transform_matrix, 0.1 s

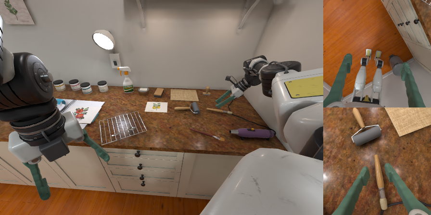R 470 -833 73, 46 30 -84, 54 -84 0, 40. L 434 -9 264, 0 0 -100, 0 -100 0, 124. Camera 167 -57 597, 60 -52 -60, -66 -75 0
right matrix: 0.702 0.541 0.462 0.470 0.452 -0.841 0.297 -0.833 0.550 0.000 -0.835 0.073; gripper: 0.040
left matrix: 1.000 0.000 0.000 0.434 0.000 -1.000 0.000 -0.009 0.000 0.000 -1.000 0.264; gripper: 0.124

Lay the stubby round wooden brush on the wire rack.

right matrix: 0.704 0.542 0.458 0.466 0.456 -0.840 0.294 -0.836 0.544 0.002 -0.839 0.072
left matrix: 1.000 0.000 0.000 0.434 0.000 -1.000 0.000 -0.009 0.000 0.000 -1.000 0.263
